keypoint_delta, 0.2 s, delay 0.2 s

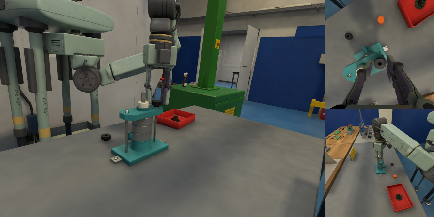R -9 112 528, 0 100 0, 94 0 33, 37. Base. Camera 273, 2 27 96, 100 -7 0

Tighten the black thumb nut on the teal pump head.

R501500501534501466464500535 B500500500
